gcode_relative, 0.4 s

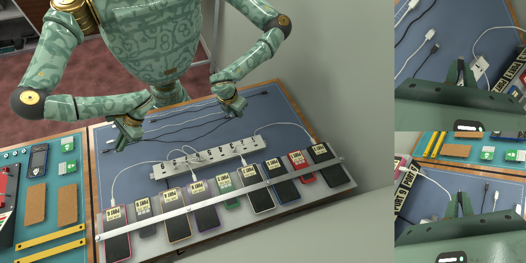R 362 -315 123, 18 -68 -71, -97 -26 0, 11. L 444 166 117, 17 37 -91, 91 29 29, 15. Base. Camera 781 -194 832, -42 21 -88, 47 88 -1

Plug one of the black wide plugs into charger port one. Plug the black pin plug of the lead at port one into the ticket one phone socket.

T1 G91 G1 X19.2 Y31.1 Z14.8 A0.0 B-0.1 C11.1 S0.0
T2 G91 G1 X13.5 Y5.6 Z13.7 A-11.7 B-6.5 C10.2 S0.4
